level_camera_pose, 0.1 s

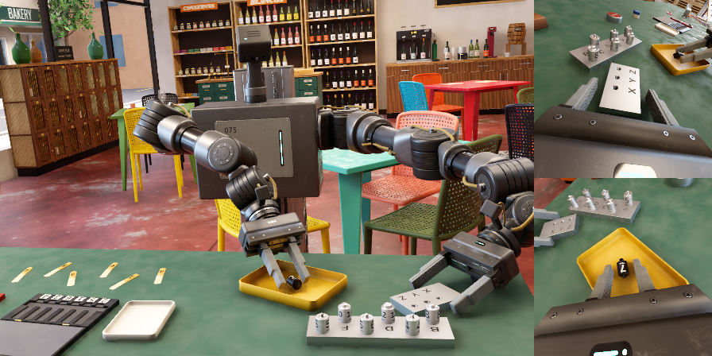R 17 386 856, 33 59 -74, -91 0 -41, 36. L 244 392 777, -84 39 -37, -41 0 91, 85. Camera 408, -2 23 97, 100 7 0
R504596464533559426409500459036 L561598444416539463459500591085

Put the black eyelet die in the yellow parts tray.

R504591465532561427409500459054 L562593445419545463459500591088
